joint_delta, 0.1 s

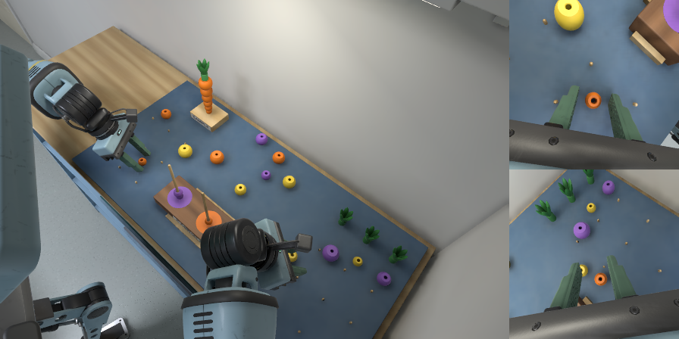R joints 138 37 -94 101 -113 85 78, 637 -198 117, 58 -14 -80, -24 -97 -1, 36. L joints 110 73 -70 137 -98 73 26, 440 240 30, 36 -30 -89, -63 -78 1, 42. Torso joints 314. Base. Camera 449 -342 774, 27 47 -84, 88 -47 3

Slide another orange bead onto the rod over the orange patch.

L495501498501494496501500 B500500500
